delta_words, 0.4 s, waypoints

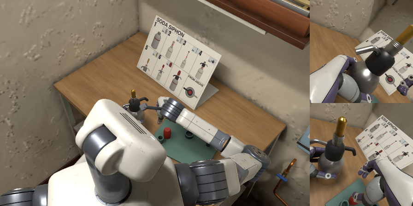R 12 1084 829, -17 98 6, 2 -6 100, 45, tips 15 17 124, 23 77 126, 6 77 125, -10 40 66, -22 39 59. L -85 1135 873, 87 26 41, 42 1 -91, 70, tips 15 -5 125, 21 -90 126, 4 -90 125, -12 -92 121, -28 -91 108. Base. Camera 1240, -1 77 64, 100 1 0

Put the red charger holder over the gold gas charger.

R right 30 down 52 near 10 tipnear 2 ccw 11 tipright 9 open 1t500499500i500499500m500500500r500500499l500500500 L right 0 tipaway 0 close 15t501471498i499514500m500505500r500505500l500501500 B500500500
